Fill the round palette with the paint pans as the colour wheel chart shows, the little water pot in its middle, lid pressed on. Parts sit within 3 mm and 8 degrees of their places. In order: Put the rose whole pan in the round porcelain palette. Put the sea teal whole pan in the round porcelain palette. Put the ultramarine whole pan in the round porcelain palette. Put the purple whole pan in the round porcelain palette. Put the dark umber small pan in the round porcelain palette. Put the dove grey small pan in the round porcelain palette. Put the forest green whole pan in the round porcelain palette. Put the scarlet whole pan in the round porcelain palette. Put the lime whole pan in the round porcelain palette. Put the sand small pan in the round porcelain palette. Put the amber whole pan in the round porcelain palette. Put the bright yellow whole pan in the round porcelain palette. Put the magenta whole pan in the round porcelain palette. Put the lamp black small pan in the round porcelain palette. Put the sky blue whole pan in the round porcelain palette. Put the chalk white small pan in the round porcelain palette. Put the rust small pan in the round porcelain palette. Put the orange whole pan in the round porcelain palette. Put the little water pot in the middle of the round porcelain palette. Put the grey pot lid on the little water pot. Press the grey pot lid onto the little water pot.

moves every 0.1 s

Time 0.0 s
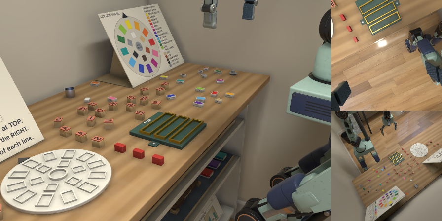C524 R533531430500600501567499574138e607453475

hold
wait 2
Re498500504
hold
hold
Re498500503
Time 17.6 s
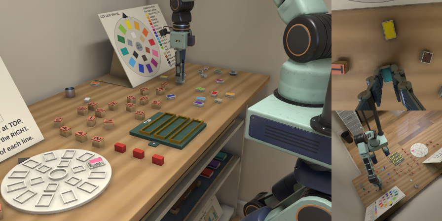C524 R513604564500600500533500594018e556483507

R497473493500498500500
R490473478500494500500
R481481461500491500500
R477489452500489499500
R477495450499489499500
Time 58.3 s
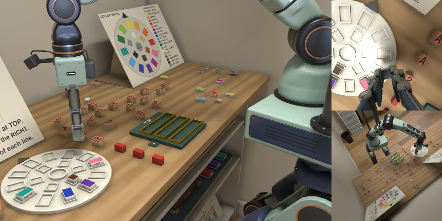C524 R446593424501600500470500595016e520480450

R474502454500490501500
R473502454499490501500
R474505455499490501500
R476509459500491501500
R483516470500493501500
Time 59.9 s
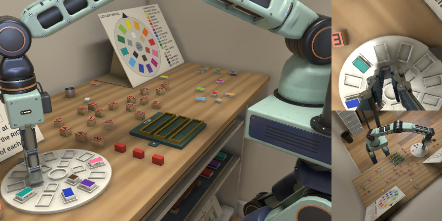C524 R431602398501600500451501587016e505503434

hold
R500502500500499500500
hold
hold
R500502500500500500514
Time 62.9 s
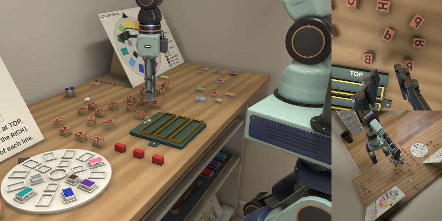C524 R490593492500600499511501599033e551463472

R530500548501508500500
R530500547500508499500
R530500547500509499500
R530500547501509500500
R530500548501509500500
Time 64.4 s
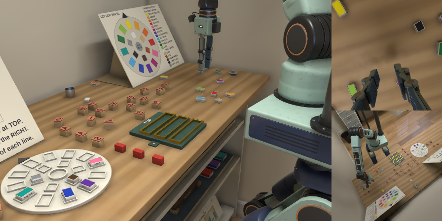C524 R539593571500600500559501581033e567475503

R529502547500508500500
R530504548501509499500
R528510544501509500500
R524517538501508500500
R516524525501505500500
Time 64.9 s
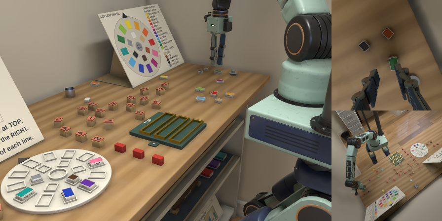C524 R553596593500600499570501572033e572490518

R505527509501502500500
R500517501
hold
R499500500
hold
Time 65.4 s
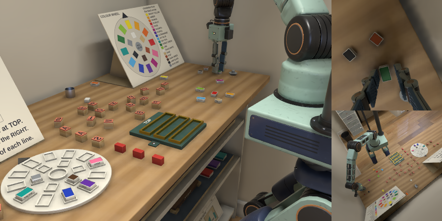C524 R556604598500600500572500569033e572495521

hold
hold
R499500499
R498501499500501500479
hold
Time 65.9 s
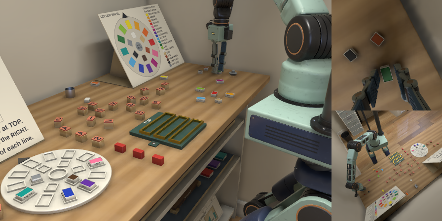C524 R555604597500600500573500569032e571495521

R500501500
hold
hold
hold
R500498499
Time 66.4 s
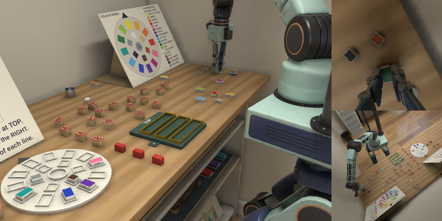C524 R555605597500600500573500569018e571495521

R499485498
R496472494500498500500
R486472480500495500500
R476481464500493500500
R471489456500492500500
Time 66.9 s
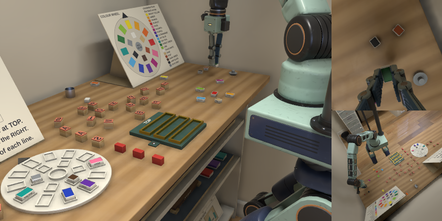C524 R548594586500600501567500574018e570484513

R471494454499491500500
R470498455499491500500e494480477
R469500454499492500500e494482478
R470500454499492499500
R469500454499491500500
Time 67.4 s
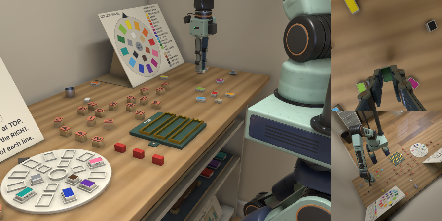C524 R531593561500600500554499584018e566472499

R470500455499492500500
R470500454499492500500
R470500454499491500500
R470500454500491500500
R470499454500492500500
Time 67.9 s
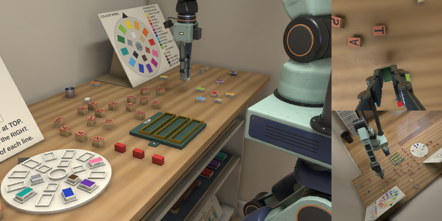C524 R515593536500600501540499592018e560466487

R470499454499492500500
R470500454499491500500
R470501454499491500500
R470500455499492501500
R469499454499492501500
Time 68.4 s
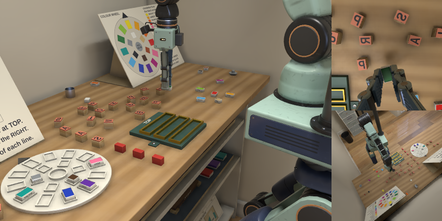C524 R499593511500600500524500597018e555464478

R470500453500492500500
R470500453500491500500
R470500454499491500500
R470500454499492501500
R470500454499492501500
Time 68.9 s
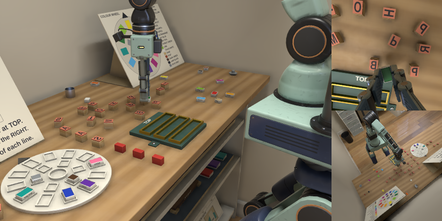C524 R482593485500600500508500600018e547464471

R470500454500491500500
R470501453500491500500
R470500455500492501500
R471500455499492501500
R470500454499492500500
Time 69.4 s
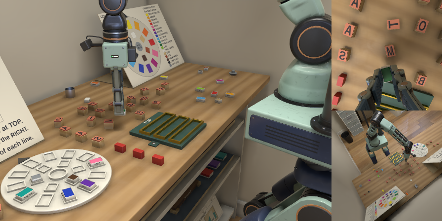C524 R466593460500600500492500600018e536469464

R470500453500491500500
R470500454500491501500
R470500454499492501500
R471500455499492501500
R470500454500491501500
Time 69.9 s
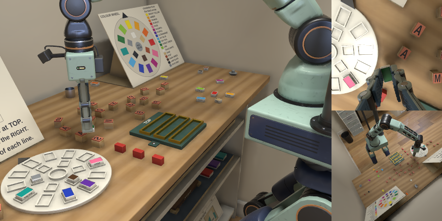C524 R449593435500600500476500597018e523477455

R471500455500492501500
R470501454500492501500
R470501455500491501500
R470501454500491500500
R471502454500492501500
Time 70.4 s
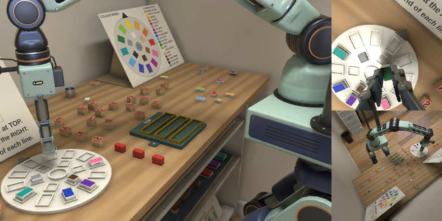C524 R433593409501600500460500592018e510493442

R471505455499492501500
R472508458499492501500
R480516470500494501500
R489519483500496501500
R494512493
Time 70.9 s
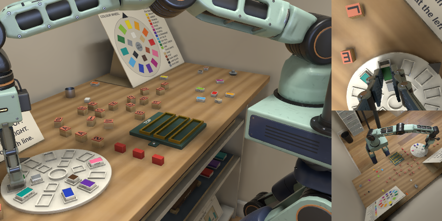C524 R422600393501600500450500587018e502515427

hold
hold
hold
R499501500
R499503499
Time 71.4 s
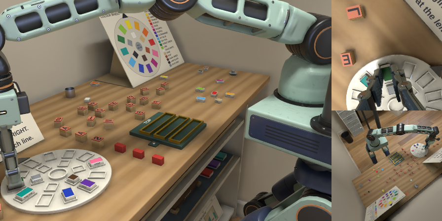C524 R422600393500600500450500587018e501516427

R499506499
R500507500
R500506501
hold
hold
R499503500
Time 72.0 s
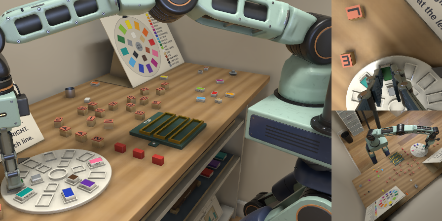C524 R421601392500600500450500587018e501517426

R499500500
hold
R499501500
R499503500
R499505500
